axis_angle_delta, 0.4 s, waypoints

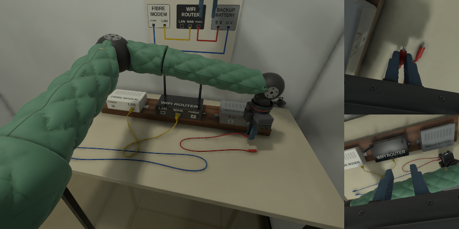R 832 145 442, 0 0 -100, 12 -99 0, 32. L 704 -95 51, 0 0 -100, -93 -38 0, 11. Camera 148 30 501, 76 27 -59, 34 -94 0

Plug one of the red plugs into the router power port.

right position: 0.0 0.0 0.1
left position: -1.2 6.4 5.5; rotation: 0.00 -0.01 1.00 25.5; gripper: 0.0
